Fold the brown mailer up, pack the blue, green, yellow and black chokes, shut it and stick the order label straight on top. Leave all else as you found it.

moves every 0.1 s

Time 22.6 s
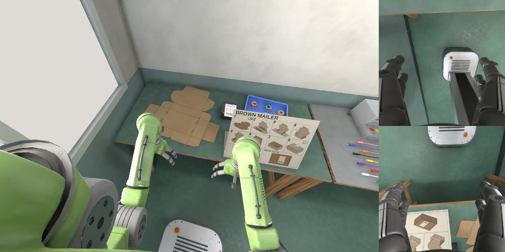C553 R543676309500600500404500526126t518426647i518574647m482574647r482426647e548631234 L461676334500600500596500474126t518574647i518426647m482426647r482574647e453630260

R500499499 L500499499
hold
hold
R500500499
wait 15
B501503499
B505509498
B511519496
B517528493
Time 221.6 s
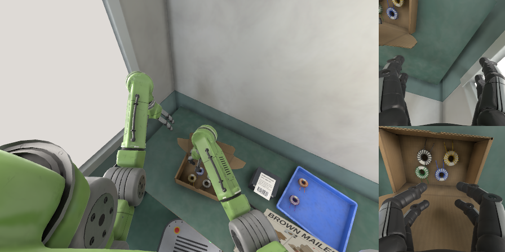C553 R512680330502600507404500529050t518467647i518533646m482532647r482467647e539627254 L459645361503599513401501514126t519574647i518426647m482426647r482574647e454610280

R501450500e497483509
R501451499
R500453499
R500470499
hold
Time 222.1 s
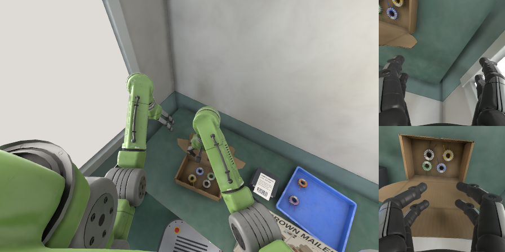C553 R512659330502600507404500529050t518467647i518533646m482533647r482467647e538619257 L459646361503599513401501514126t519574647i518426647m482426647r482574647e454611280

R501499499
R501499499
hold
R500504499e500504500 L501504499e500506501
R500511499e500512500 L500511498e500513501
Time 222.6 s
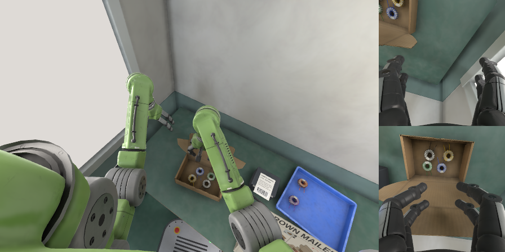C553 R512658330502600507404500529050t518467647i518533646m482533647r482467647e538618257 L459646361503599513401501514126t519574647i518426647m482426647r482574647e454612281

R501519498e500519500 L500519498e500520501
R501525499e501524499 L500524499e500524500
R501527499e500525500 L501526499e500525500
R500525499e500525500 L501525499e500524500
R500522499e500523500 L501522499e500523501
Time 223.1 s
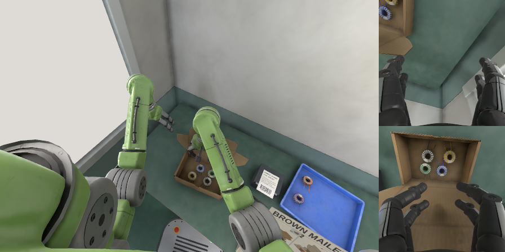C553 R512659330502600506404500529050t518467647i518533646m482533647r482467647e538619257 L459648361503599513401501514126t519574647i518426647m482426647r482574647e454612280

R500520499e500522500 L500520499e500522501
R501520499e500522500 L500520498e500522501
R501518499e500521501 L500518498e500520501
R500511499e500515501 L501511499e500514502
R500503499
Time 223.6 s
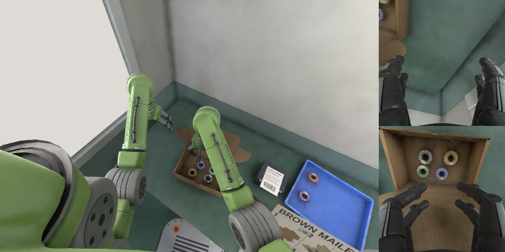C553 R512658330502600507404500529050t518467647i518533646m482533647r482467647e538618257 L459647361503599513401501514126t519574647i518426647m482426647r482574647e454612281

hold
hold
hold
hold
B498501499
B490505497
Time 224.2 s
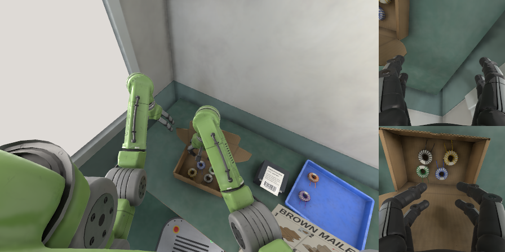C553 R512658330502600506404500529050t518467647i518533646m482533647r482467647e538618257 L459647361503599513401501514126t519574647i518426647m482426647r482574647e454612281

B478510493
B466515489
B456520485
B448523483
B443526481
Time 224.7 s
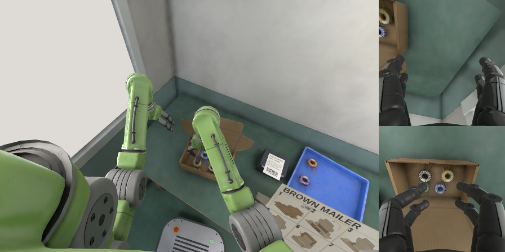C554 R512658329502600506404500529050t518467647i518533646m482533647r482467647e535618253 L458646360502599513401501514126t519574647i518426647m482426647r482574647e451612276

B441526480
B443526480
B447524482
B454521485
B462516488
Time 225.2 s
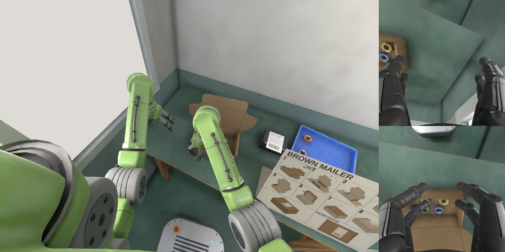C553 R513658331502600507404500529050t518467647i518533646m482533647r482467647e539618259 L459646362503599513401501514126t519574647i518426647m482426647r482574647e455612282

B473512491
B486506495
hold
hold
hold
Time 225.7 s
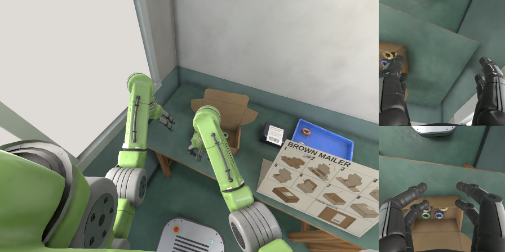C553 R513658330502600507404500529050t518467647i518533646m482533647r482467647e539619258 L459646361503599513401501514126t519574647i518426647m482426647r482574647e455612281

hold
hold
hold
hold
hold
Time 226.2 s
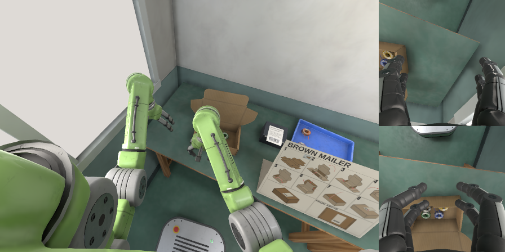C553 R512658330502600507404500529050t518467647i518533646m482533647r482467647e538618258 L459646361503599513401501514126t519574647i518426647m482426647r482574647e455612281

hold
hold
R510483511503500499500t500504499i500498500m500497500r500503500
R520467523505500499500t500505499i500495500m500495500r500505500
R525460529506499498500t500505500r500505500
